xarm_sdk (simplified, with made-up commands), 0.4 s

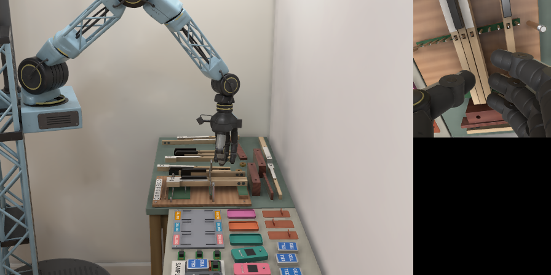R 658 -280 122, -4 -8 -100, 55 83 -9, 15, tips 0 -20 175, 30 18 178, 0 18 178, -30 18 178. Camera 5 -2009 833, 30 90 -32, 95 -32 0
arm.set_servo_cartesian([657.6, -280.4, 122.2, -174.8, 0.5, 146.4])
arm.set_gripper_position(82)
arm.move_thumb(0.0, -20.3, 175.5)
arm.move_index(30.3, 18.2, 178.1)
arm.move_middle(0.0, 17.7, 178.1)
arm.move_ring(-30.3, 18.0, 178.3)

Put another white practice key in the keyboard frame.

arm.set_servo_cartesian([649.2, -175.8, 135.9, -176.7, 0.2, 115.0])
arm.set_gripper_position(79)
arm.move_thumb(0.0, -19.7, 175.6)
arm.move_index(30.3, 17.5, 177.4)
arm.move_middle(0.0, 17.9, 177.4)
arm.move_ring(-30.3, 18.0, 178.4)
